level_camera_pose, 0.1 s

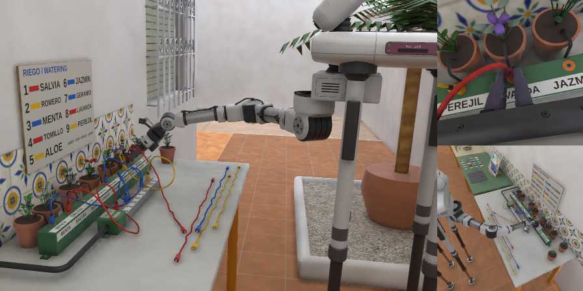R -357 488 1808, -69 71 13, 18 -1 98, 12. Base. Camera 592, 1 23 97, 100 -2 0
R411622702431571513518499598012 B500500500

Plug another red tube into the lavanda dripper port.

R411624702431571513518499598000
